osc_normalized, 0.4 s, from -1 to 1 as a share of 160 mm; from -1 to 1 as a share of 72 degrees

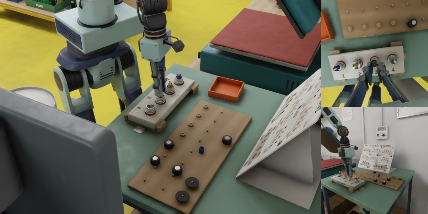R 429 -26 88, 6 3 -100, 48 -88 0, 13. Base. Camera 1208 -640 771, -62 49 -61, 63 78 -1

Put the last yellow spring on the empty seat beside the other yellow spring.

[0.000, 0.000, -0.027, 0.000, 0.000, 0.000, 0.88, 0.000, 0.000, 0.000]
